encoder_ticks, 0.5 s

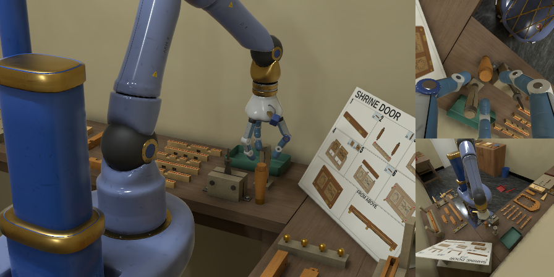R joints 6 15 -16 118 5 48 -124, 425 -128 143, 1 0 -100, -17 99 0, 50, tips 0 -32 147, 28 17 147, -29 16 146. Torso joints 466. Base. Camera -808 -655 723, 81 45 -38, 49 -87 1
2112,2217,1871,3385,2109,2590,640,50,0,-32,147,28,17,147,-29,16,146,466,0,0,2048

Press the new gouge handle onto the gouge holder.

2117,2231,1874,3391,2114,2576,629,49,0,-32,147,28,17,147,-28,16,146,466,0,0,2048
